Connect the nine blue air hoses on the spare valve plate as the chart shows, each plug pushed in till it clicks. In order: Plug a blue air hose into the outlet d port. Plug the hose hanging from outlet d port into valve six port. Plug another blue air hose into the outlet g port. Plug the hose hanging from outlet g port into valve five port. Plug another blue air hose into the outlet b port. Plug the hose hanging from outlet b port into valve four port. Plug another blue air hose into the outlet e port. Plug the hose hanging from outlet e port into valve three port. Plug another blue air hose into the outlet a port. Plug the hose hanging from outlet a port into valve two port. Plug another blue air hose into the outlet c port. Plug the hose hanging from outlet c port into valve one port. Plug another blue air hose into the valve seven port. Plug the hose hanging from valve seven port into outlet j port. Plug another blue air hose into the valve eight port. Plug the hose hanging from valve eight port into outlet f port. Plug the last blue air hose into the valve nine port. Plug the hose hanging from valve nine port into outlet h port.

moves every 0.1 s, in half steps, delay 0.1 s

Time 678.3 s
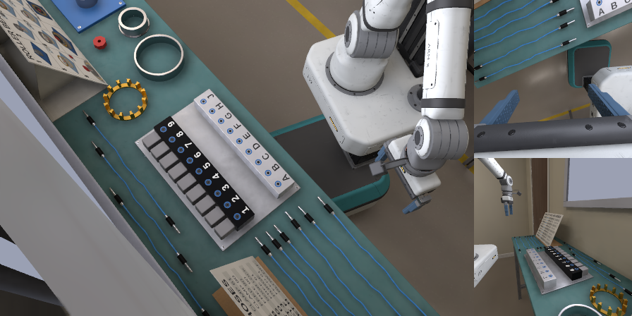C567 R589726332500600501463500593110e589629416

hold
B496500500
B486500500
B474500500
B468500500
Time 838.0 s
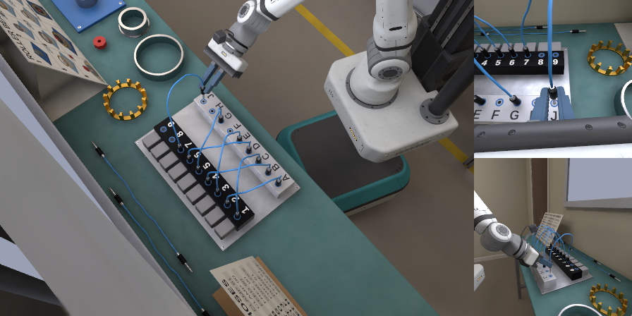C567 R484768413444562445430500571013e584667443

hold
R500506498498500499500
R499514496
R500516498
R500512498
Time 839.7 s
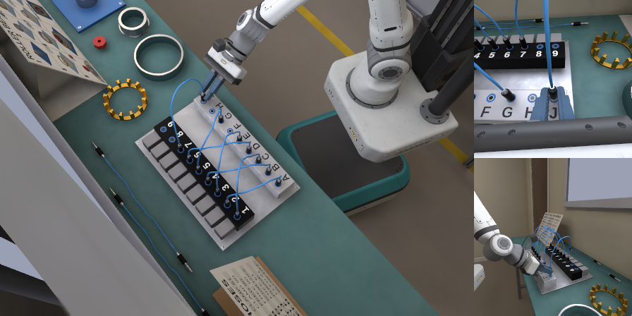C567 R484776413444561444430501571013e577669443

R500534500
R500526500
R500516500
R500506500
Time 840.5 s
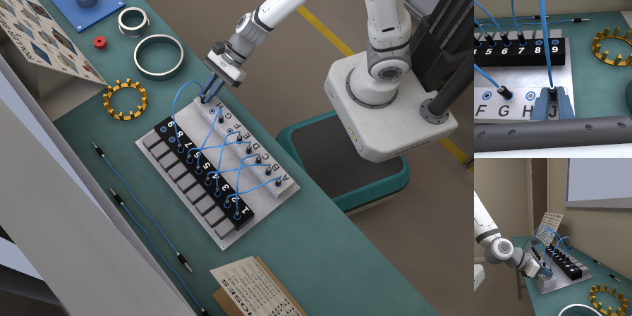C567 R484779412444562444430501571013e575670443

R500496502498500500514
R500496502498500500512
hold
hold
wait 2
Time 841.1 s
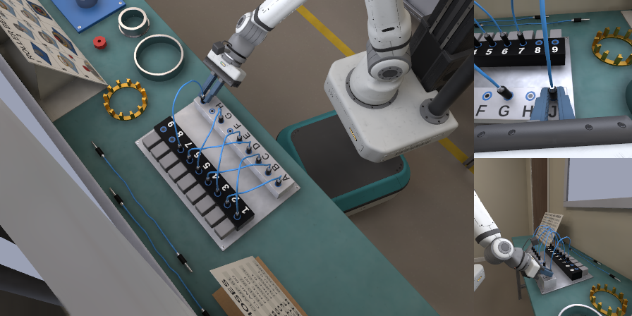C567 R484779412444561444430502571013e575670443

hold
R502500500
hold
hold
hold
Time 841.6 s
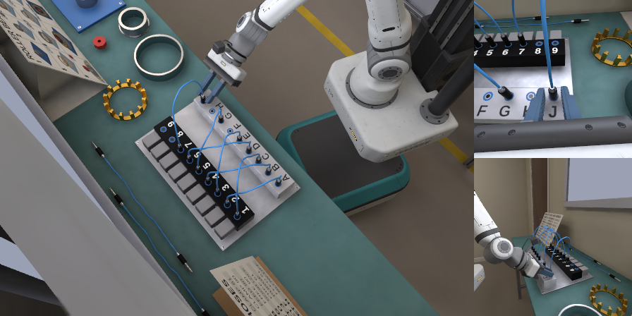C567 R484778413444561444430501571025e575670443

R511488510500500500506
R518472522502500501500
R513446536512496505500
R493424539525490510500
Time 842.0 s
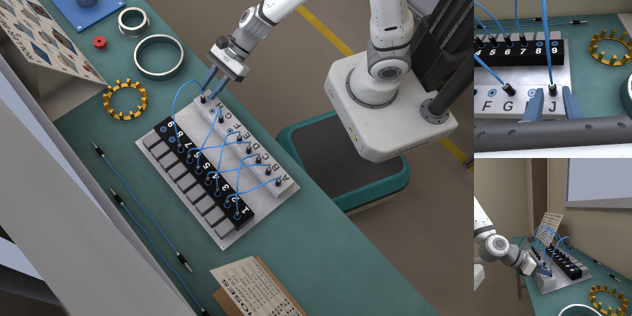C567 R486773416444562445429498571031e582668444

R462406538541482516500
R437400528555474521500
R412414503565470523500
R398434478569466522500
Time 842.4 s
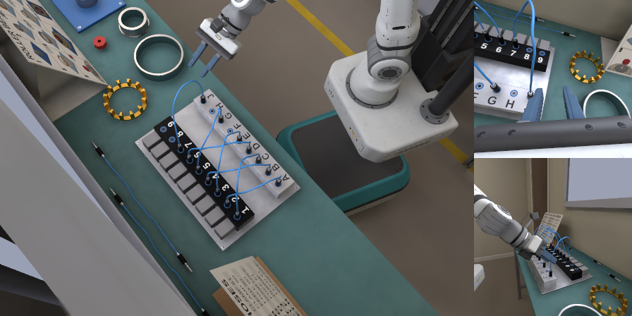C567 R477756422443570457422471556031e589666443

R396462454571464519500
R401484442570462517500
R404502431574460515500
R407512424575458512500
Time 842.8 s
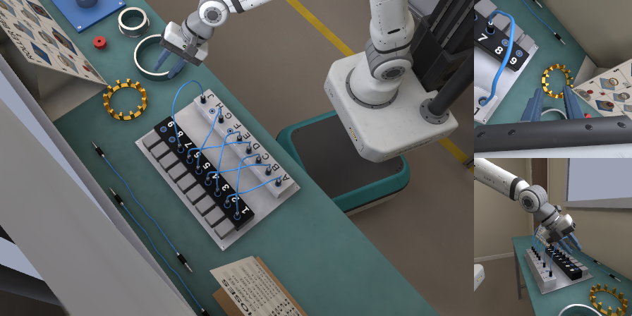C567 R454749411442579482419442504031e574671435

R410528419578456507500
R419542415577456503500
R431558412576458500500
R441570412573458496500
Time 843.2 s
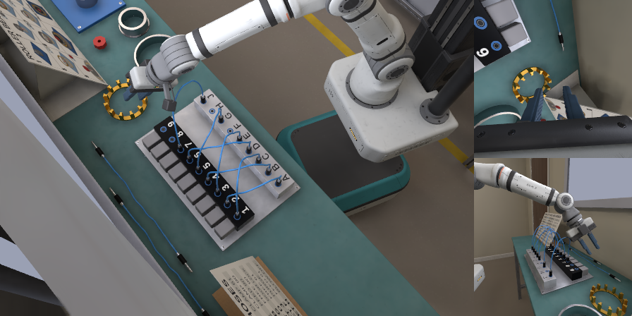C567 R438755396442581504426449456031e560680425

R447578412570462493500
R450582416565464490500
R453582427553470491500
R457576445543478491500
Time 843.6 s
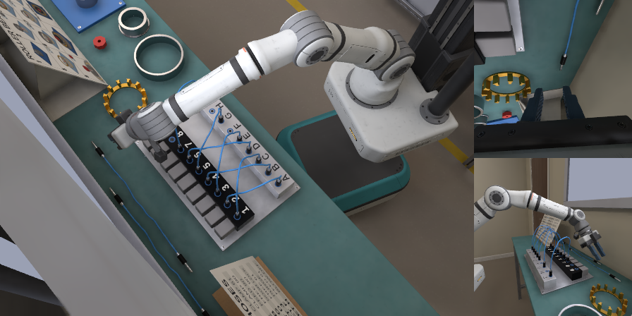C567 R427771378442577527441484420031e543700406

R464562472527486493500
R474550494
R485528508502498501500
hold
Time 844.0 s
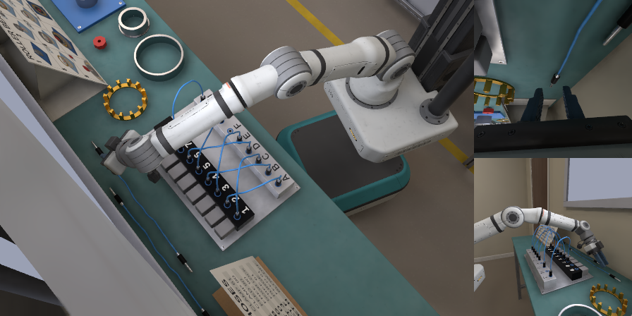C567 R420783373443575535448500415031e534720397

hold
hold
hold
hold
R492508502
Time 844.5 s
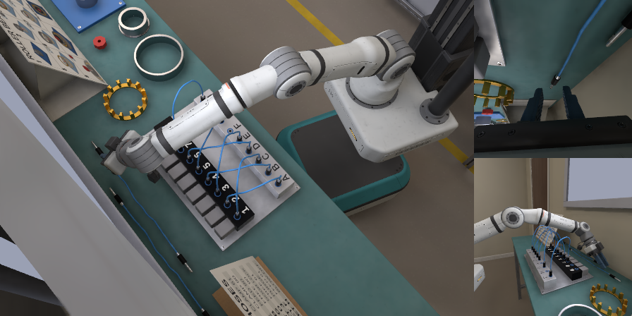C567 R420784373442574535448500414031e533720398

R483516504500498498500
R473528507
R469532510500498500500
R470534512
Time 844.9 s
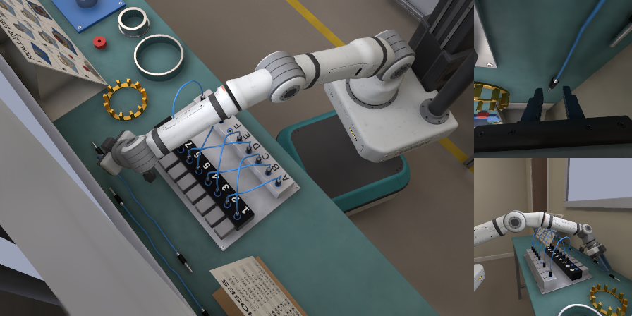C567 R416787374443575534449500414031e531725398

R474530511
R484522508
R491514504
R497506503
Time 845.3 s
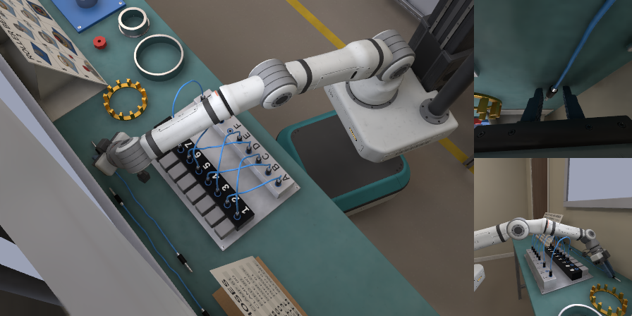C567 R412793376442574534449500414031e527734398

hold
hold
R499502502500500500469
hold
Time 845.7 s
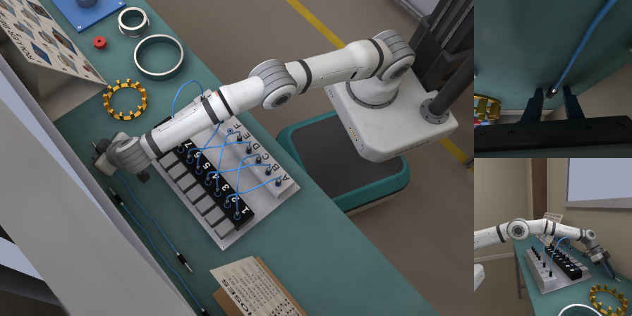C567 R411793376442574534450500414031e527734398

hold
hold
hold
R500502500
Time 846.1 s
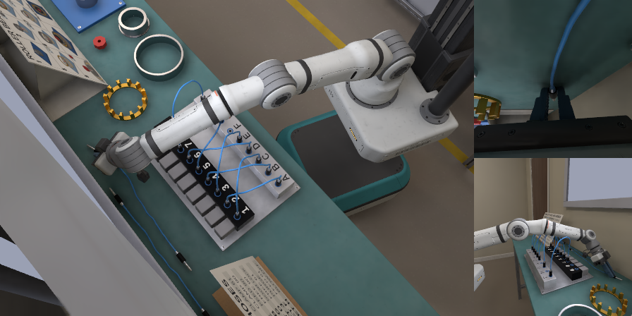C567 R411793377442574534450500414013e527734398

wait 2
R507484494500500498500
R516466492494500493500
R538452497479502472500
R561452505463506450500
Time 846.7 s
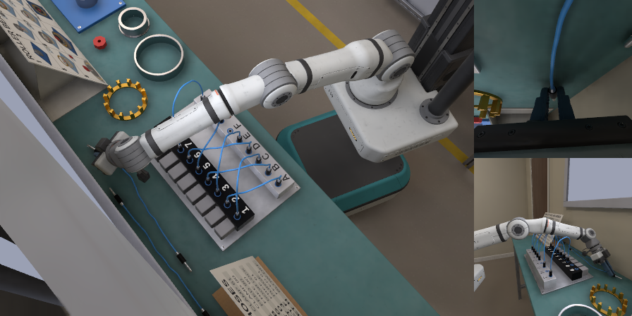C567 R413791376444576533449500414013e528732398

R583450510450508432500
R602446512445510427500
R618436518446514431500
R627434522449518435500
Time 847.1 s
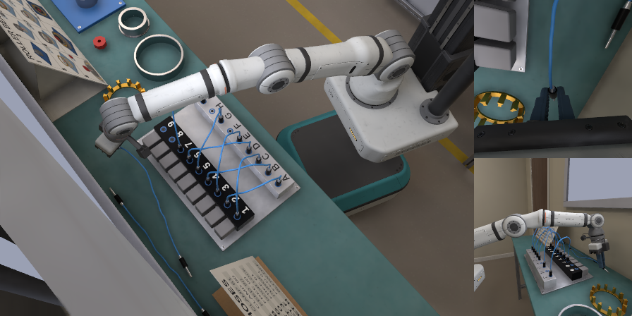C567 R428781377481598508443495418013e526728407

R625436520448516433500
R610446518443514430500
R593460516443510428500
R580472515446506433500
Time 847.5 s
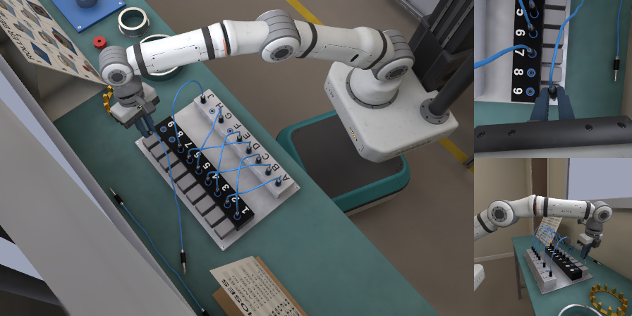C567 R452768381525593471432495427013e528715420

R554496511462502454500
R526518506479500474500
R511520501491500490500
hold
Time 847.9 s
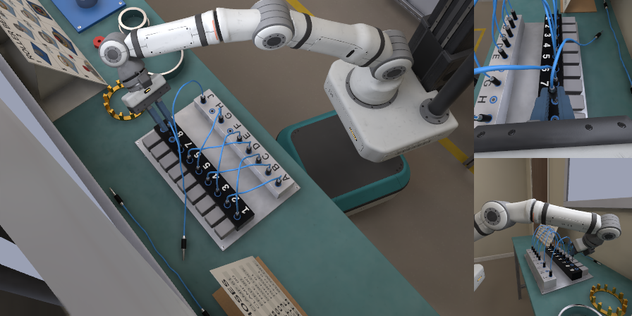C567 R463766383551568447429499430013e525717428

R500500502500500500500
R500500500
hold
hold
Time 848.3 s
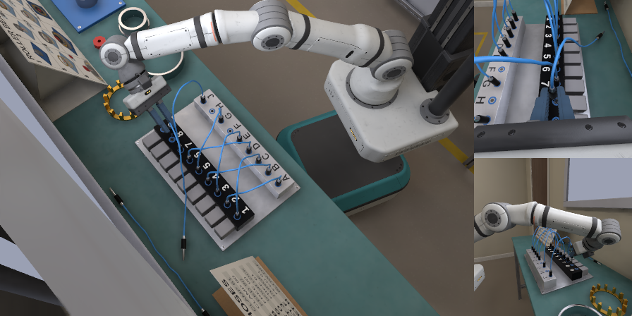C567 R463768383552567447429499430013e525717428

hold
R498504499499500496500
R495510495500500494500
R495514495
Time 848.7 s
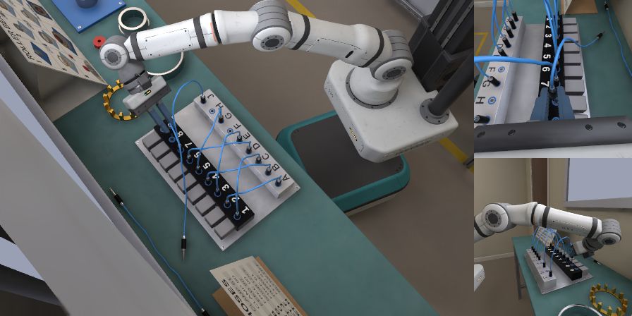C567 R464768383552566447429500430013e524718428

R500512498
R502510500
R500512500
R500516500
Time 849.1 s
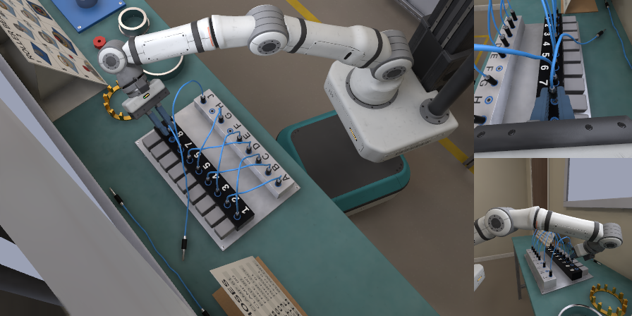C567 R463771382553566447429501430013e523721428

R500516500
R500510502
hold
hold
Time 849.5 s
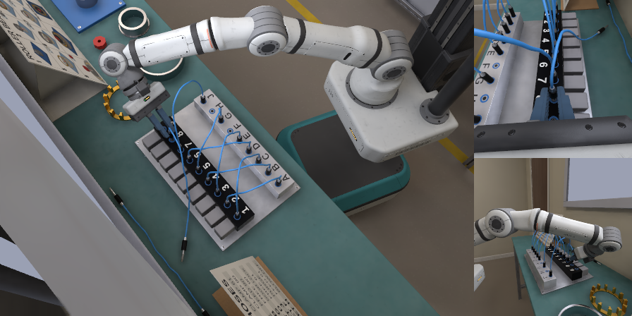C567 R463774382554565447429501430013e522722428

hold
hold
hold
R500510500
R500520500
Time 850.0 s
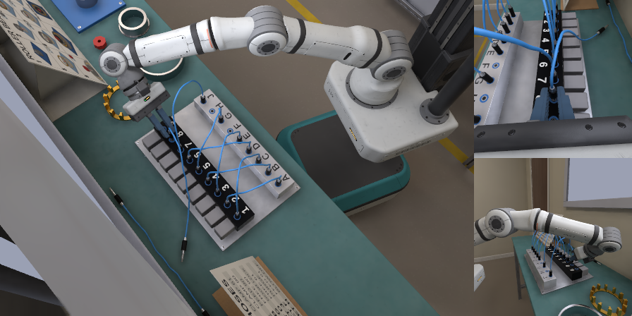C567 R463774382553565446429501430013e523722428

R500526500
R500528500
R500528500
R500532500
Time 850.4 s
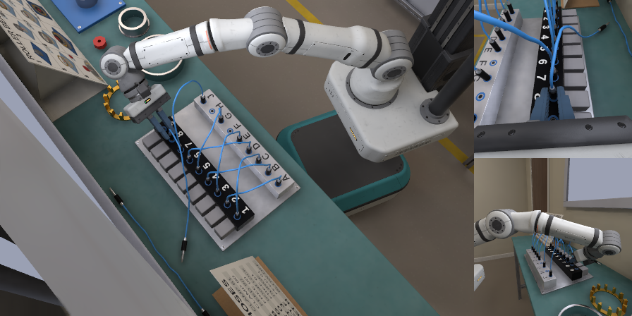C567 R463777382553565446429501430013e522723428

R500524500
R500514500
R500504500
R500496500
